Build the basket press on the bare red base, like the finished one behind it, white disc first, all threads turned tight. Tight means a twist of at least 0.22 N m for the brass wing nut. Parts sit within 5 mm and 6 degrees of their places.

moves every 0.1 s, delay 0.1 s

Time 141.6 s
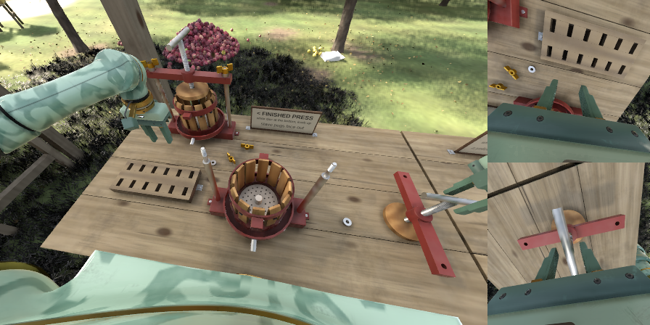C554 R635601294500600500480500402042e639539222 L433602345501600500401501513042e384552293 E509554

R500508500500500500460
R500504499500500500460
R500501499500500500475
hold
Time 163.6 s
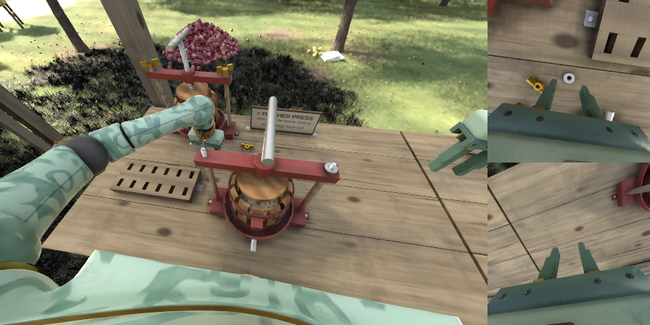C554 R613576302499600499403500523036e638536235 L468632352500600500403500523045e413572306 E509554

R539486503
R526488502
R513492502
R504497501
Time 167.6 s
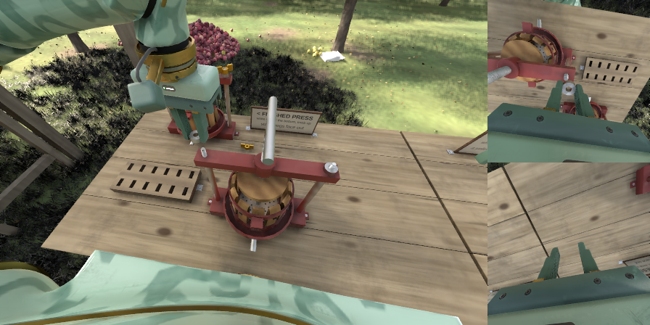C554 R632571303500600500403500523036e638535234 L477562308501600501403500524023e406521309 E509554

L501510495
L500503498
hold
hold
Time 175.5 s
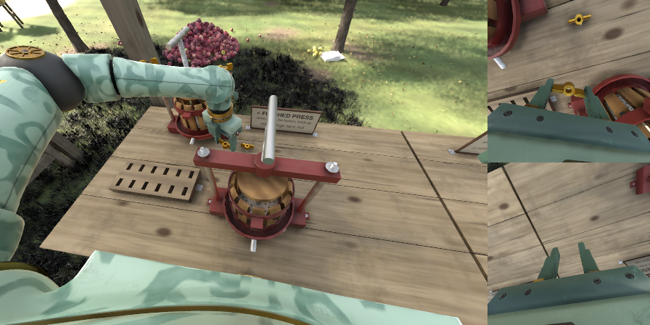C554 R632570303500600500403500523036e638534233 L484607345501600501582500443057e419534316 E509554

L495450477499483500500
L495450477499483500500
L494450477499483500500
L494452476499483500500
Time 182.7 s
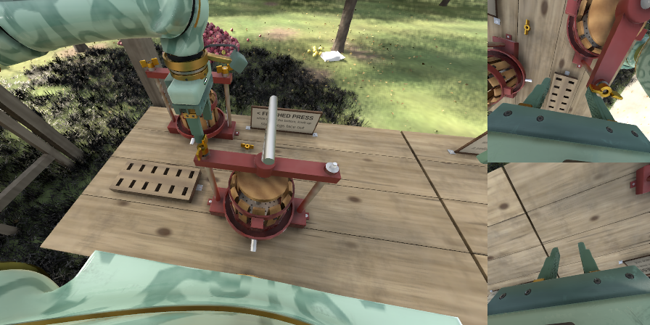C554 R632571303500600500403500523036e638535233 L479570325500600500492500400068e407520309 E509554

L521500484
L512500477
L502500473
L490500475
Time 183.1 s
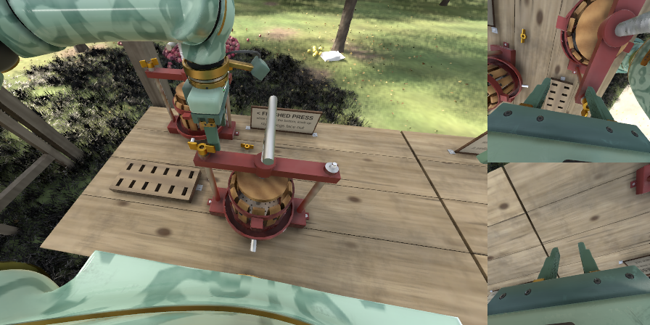C554 R632571303500600500403500523036e638535233 L486570318500600501492501400067e414518311 E509554

L481500481
L476500491
L473500501
L477500512
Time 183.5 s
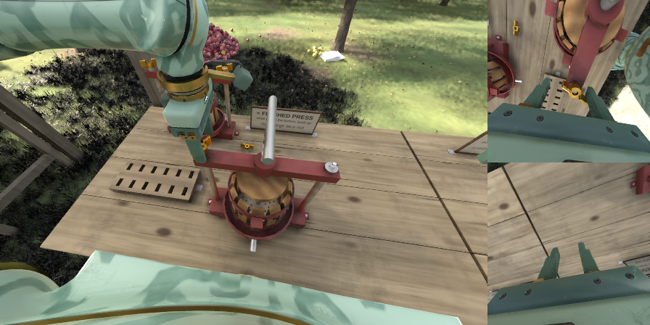C554 R632571303500600500403500523036e638535233 L478571312501600501493501400068e406517308 E509554

L484500520
L495500525
L506499526
L516499520
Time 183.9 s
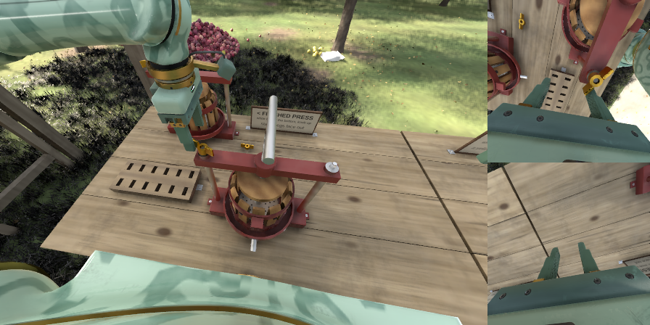C554 R632571303500600500403500523036e638535233 L473571321501600500493500400069e401520306 E509554

L523500512
L526500501e524499512
L525500490e521499509
L517500481
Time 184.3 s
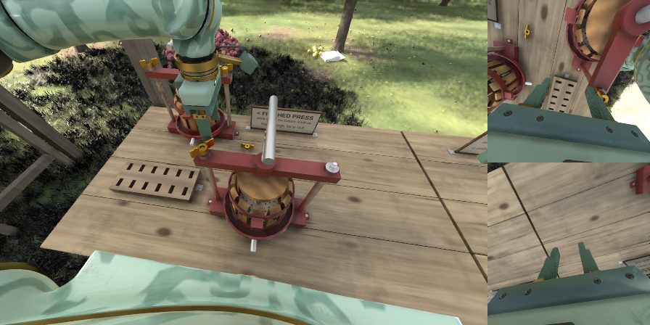C554 R632571303500600500403500523036e638535233 L483571324500600500493500400068e411520311 E509554

L508499474
L497499473
L487500476
L478500485
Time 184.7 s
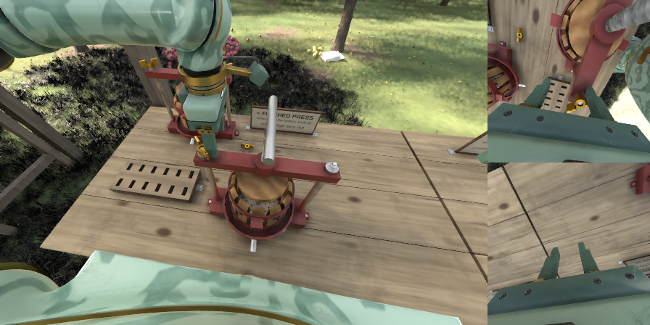C554 R632571303500600500403500523036e638535233 L484571314500600501493501400068e413518311 E509554

L473500495
L475500506
L479500516
L489500523
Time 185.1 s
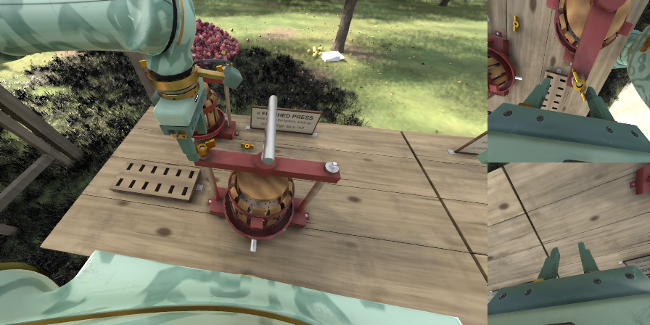C554 R632570303500600500403500523036e638535233 L474571314501600501493501400068e403519307 E509554

L499500526
L511500524
L520500518
L525499507
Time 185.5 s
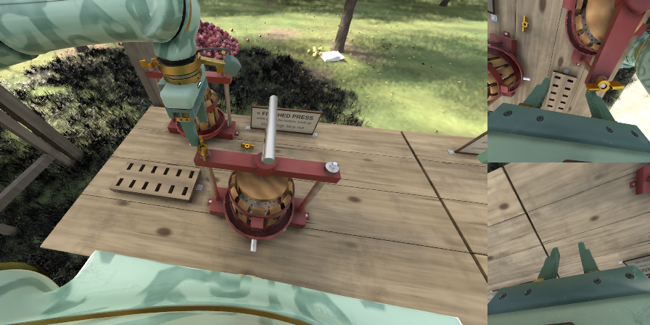C554 R632570303500600500403500523036e638535233 L476571324500600500493500400068e404521308 E509554

L526499496
L521500485
L514500478
L502500475
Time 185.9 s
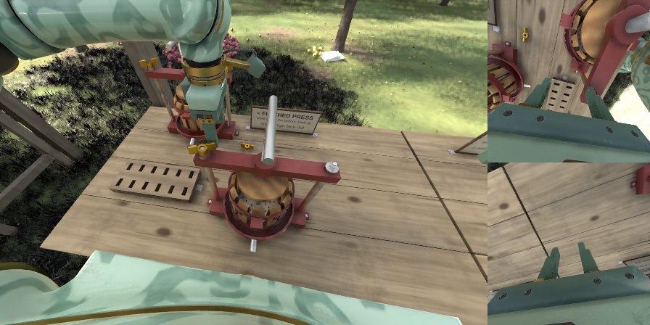C554 R632571303500600500403500523036e638535233 L485571321500600500493500400068e413519311 E509554

L492500475
L489500483
L489500490
L493500489e494503498
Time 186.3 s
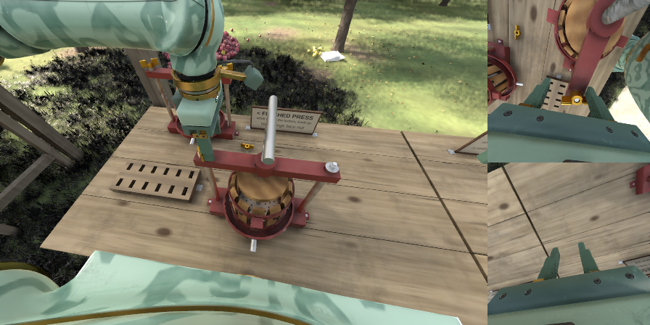C554 R632571303500600500403500523036e638535233 L483571313501600501493501400068e411517310 E509554

L497500486
L495499491
L492499496
L493500499
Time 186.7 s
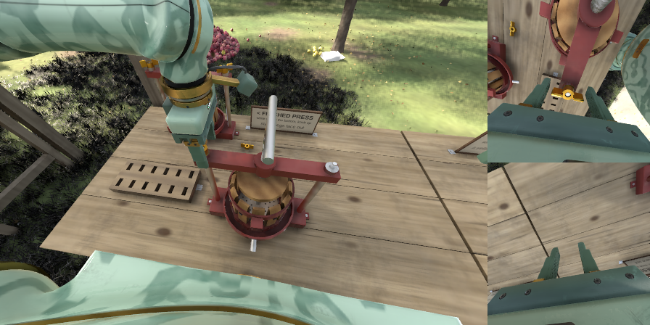C554 R632570303500600500403500523036e638535233 L480571308501600501493501400068e408517309 E509554

L495500500
L497499500
L499499500
hold
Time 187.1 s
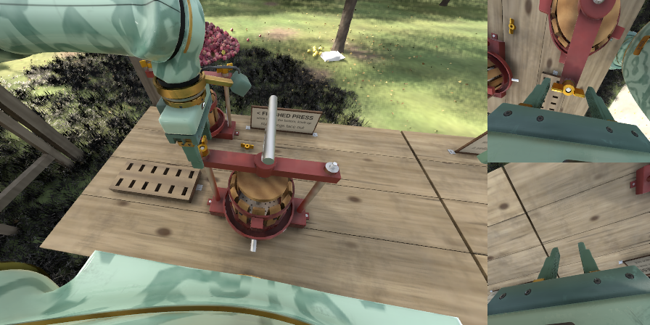C554 R632570303500600500403500523036e638535233 L478571308501600501493501400068e406518308 E509554

hold
L500500500500500500480
hold
hold
hold
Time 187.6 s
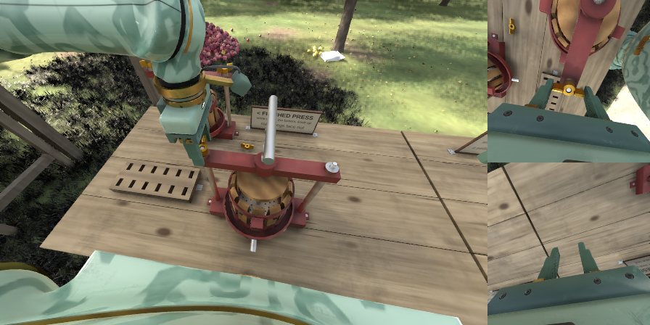C554 R632570303500600500403500523036e638535233 L478571309501600500493500400057e406518308 E509554

L500500499500503500500
L500500499500517500500
L500500499500533501500
L500500499500540501500
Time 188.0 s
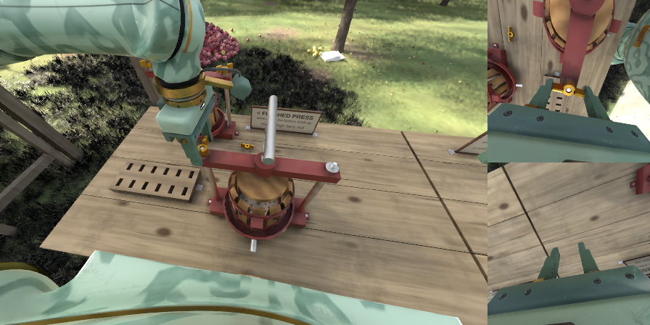C554 R632570303500600500403500523036e638535233 L478571308501600500481501402057e406519308 E509554

L500500499500541500500
L500500499500541500500
L500500499500540500500
L500500499500540500500
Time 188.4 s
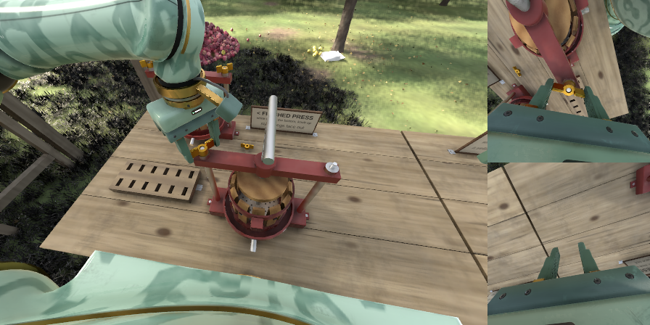C554 R632570303500600500403500523036e638535233 L478571308500600500422501437057e407525310 E509554

L500500499500540500500e504518504
L500500499500533500500
L500500499500526500500
L500500499500523500500
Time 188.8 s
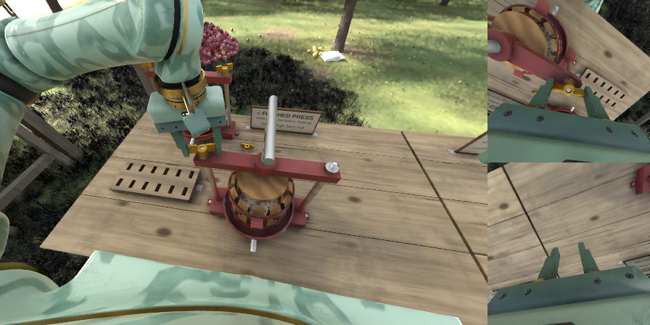C554 R632570303500600500403500523036e638535233 L478571308500600500402500482057e408532311 E509554

L500500499500521500500
L500500499500513500500
hold
hold
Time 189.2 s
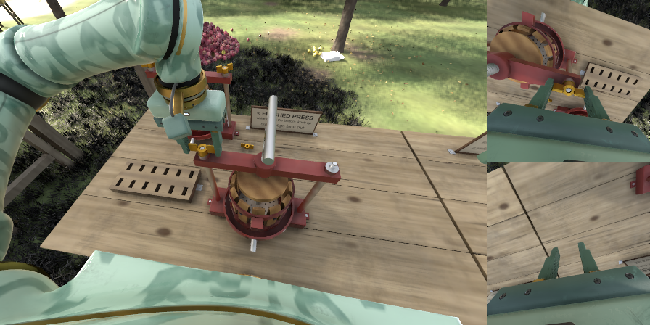C554 R632570303500600500403500523036e638535233 L478571308500600500400500510057e409534312 E509554

L500500499500502500511
hold
L500499500
L500493500
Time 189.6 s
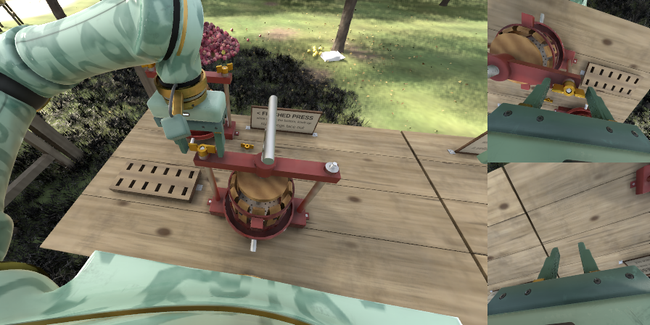C554 R632571303500600500403500523036e638535233 L478571308500600500401500511068e409534312 E509554

L499484500
L498472502
L496464507
L490470520e493475492
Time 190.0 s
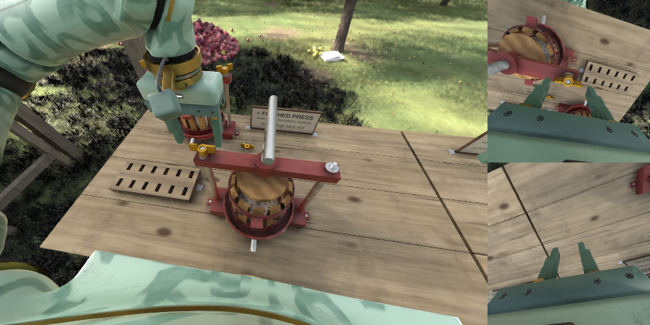C554 R632570303500600500403500523036e638535233 L478562309500600500401500512068e409528312 E509554

L484481532e487481491
L481495536e487495492
L482506534e490510497
L489512522
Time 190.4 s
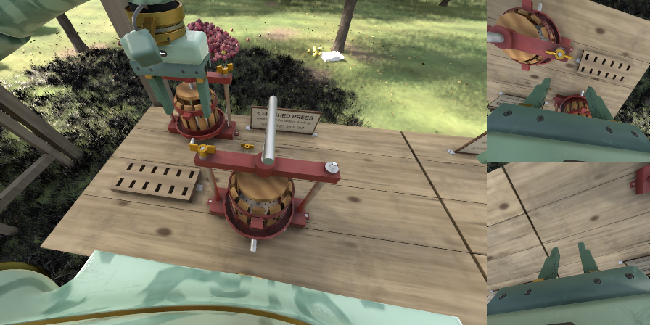C554 R632571303500600500403500523036e638535233 L471556323500600500401500512068e404521308 E509554

L496513509
L499508502
L499503499
hold
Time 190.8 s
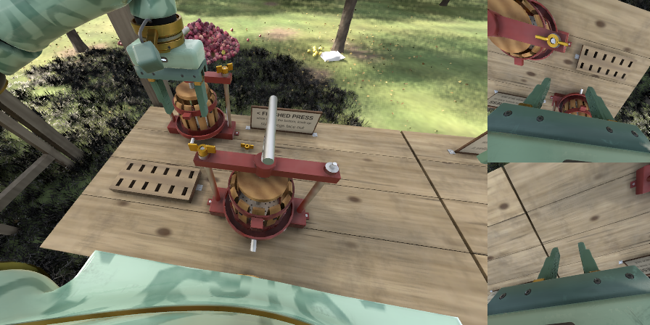C554 R632571303500600500403500523036e638535233 L469560327500600500401500512068e403526308 E509554

hold
R500499499 L500499500
R500494499e500497500 L500494499e499485496
R500486499e499492500 L500486498e498471493
R499482499e499490501 L500482499501499500500e498469493
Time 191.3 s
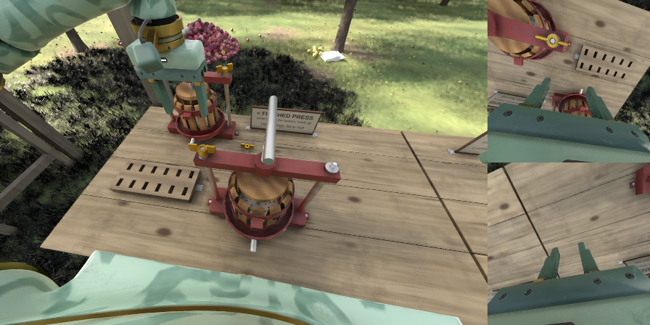C554 R632570303500600500403500523036e638534233 L469560327500600500401500512068e402524307 E509554

R499485499e499489501 L500485499e499475494
R500493500e499494501 L500493500500500500500e500486497
Le501494499
hold
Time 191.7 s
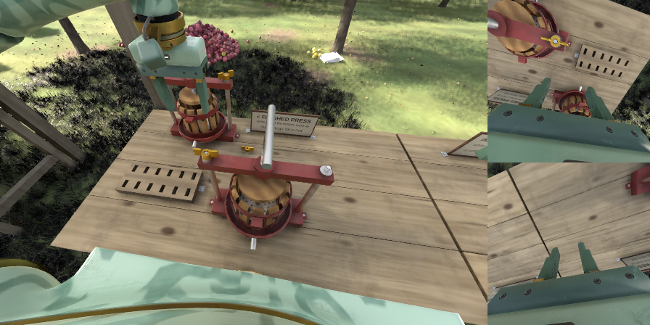C554 R632570305500600500403500524036e638537236 L469561329500600501401500511068e402520307 E509554

L500499500
hold
hold
B501500493
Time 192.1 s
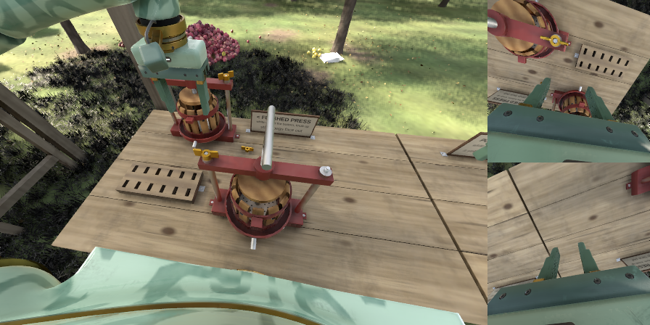C554 R632571305500600500403500523036e638537236 L469561330500600500401500511068e402520307 E509554

B504499477
B508498460
B510498449
B511498448
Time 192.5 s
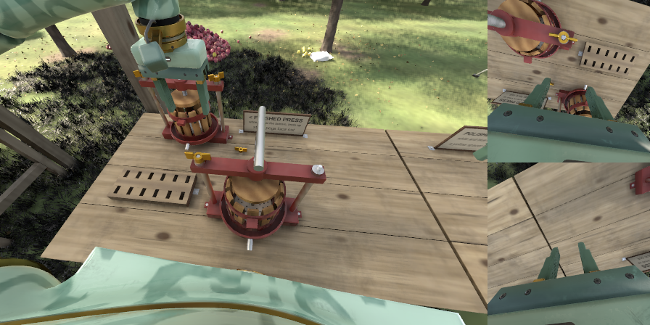C554 R632571305500600500403500524036e638537236 L469561330500600501401500511068e403520307 E509554

B509498455
B506499470
B502500487
hold
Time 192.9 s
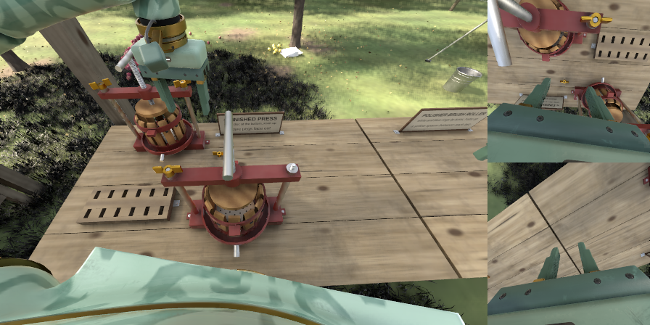C554 R632571305500600500403500523036e637537236 L469561330500600500401500511068e402520307 E509554

hold
hold
hold
L502492502500496500500
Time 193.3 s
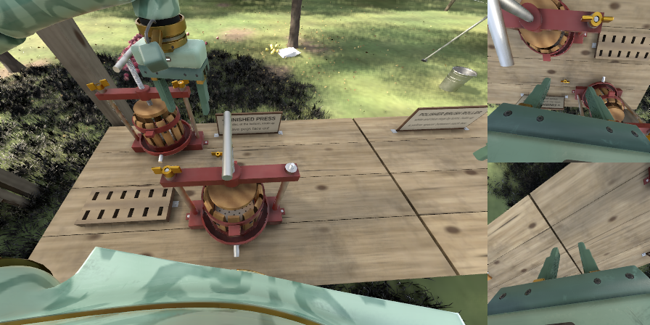C554 R632571305500600500403500524036e638537236 L469561330500600500401500511068e402520307 E509554

L504485506500489500503
L511484516500475500500
L517489525500463500504
L520502531500457500500
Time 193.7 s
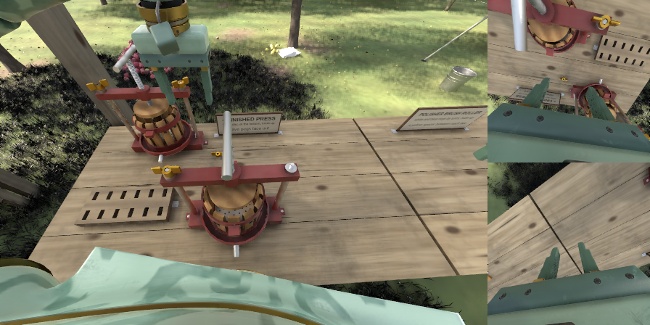C554 R632571305500600500403500523036e638537236 L472556333500600500400500491071e406515308 E509554

L519516532501455499500
L514529530501454499500
L508539527501454500500
L503544523501454500500
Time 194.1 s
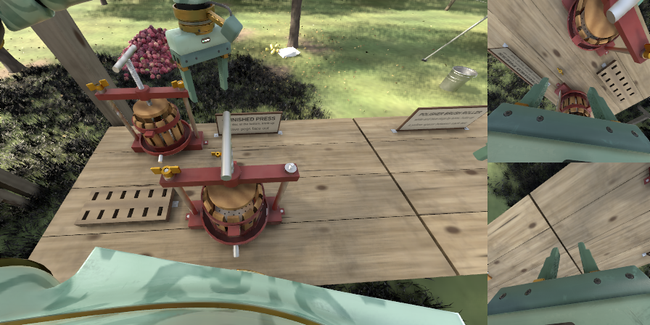C554 R632571305500600500403500523036e638537236 L480562347500600500428500430075e417513312 E509554

L499546519501454499503
L495546516501454499500
L493547515500454500500
L492547514500455500500
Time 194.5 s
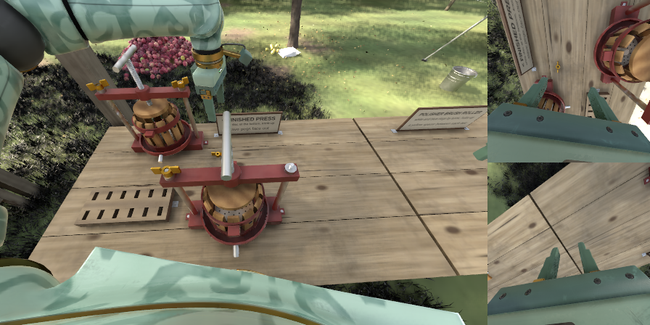C554 R632571305500600500403500523036e638537236 L480580355500600500482500402078e420519315 E509554

L492547513501455499500
L492548513501454499500e508516505
L491548513500454500500
L491548512500454500500
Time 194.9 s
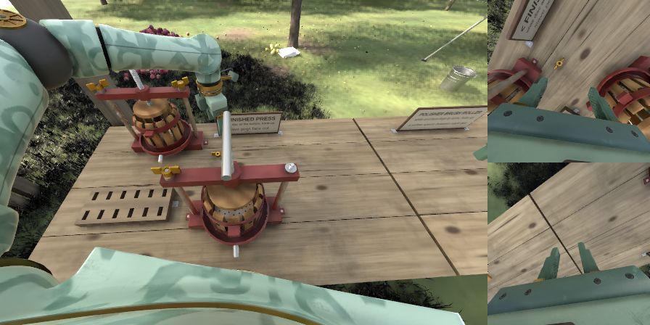C554 R632571305500600500403500523036e638537236 L477601361500600500550500413078e424527317 E509554

L491548512501455499500
L491548512501457499500
L492545510501462500500
L495535506500474500500
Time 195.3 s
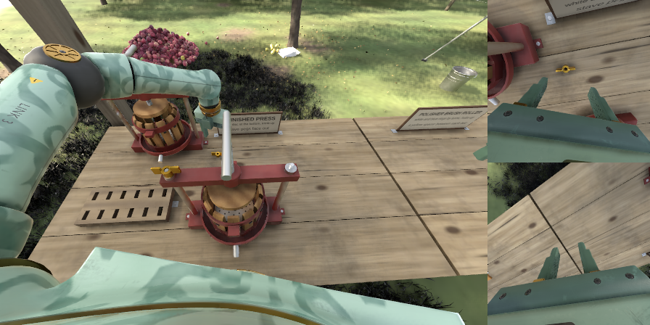C554 R632571305500600500403500524036e638537236 L472625367500600500597500474078e429538319 E509554

L497523503500487500500e505520499
L499511501501495500500
hold
L500500499
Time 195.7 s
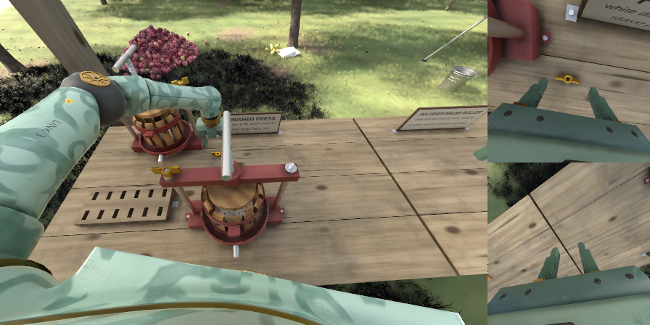C554 R632571305500600500403500524036e638537236 L471636369500600499600500499078e432546319 E509554

hold
L500501499
L499508498
L499517497
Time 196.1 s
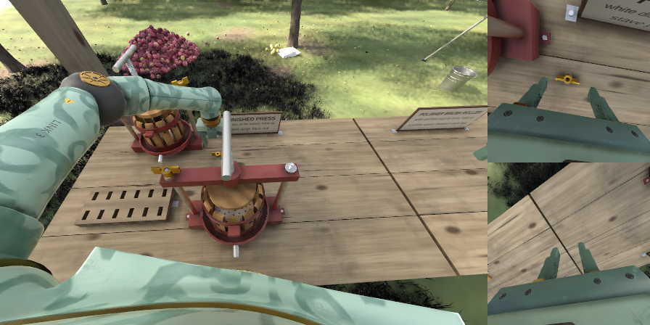C554 R632571305500600500403500524036e638537236 L471636369500600500600500500078e432546319 E509554

L499524497500500499500
L499527497
L500523498
L500516499
